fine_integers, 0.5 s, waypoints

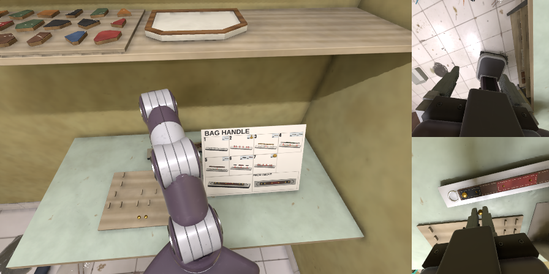R 413 -513 74, 0 1 -100, -83 -56 -1, 12. L 381 218 182, 0 0 -100, 0 -100 0, 94. Base. Head -64 47. Camera -22 -73 788, 30 -61 -73, -90 -44 0
41327,-51257,7375,-27693,14631,93,1167,38121,21777,18215,31413,-3,-15,9400,0,0,0,-11138,8149

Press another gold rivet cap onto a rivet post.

44074,-55032,5775,-27967,14146,-111,0,38120,21829,18207,31412,-1,-16,9400,8,0,6,-11130,8150
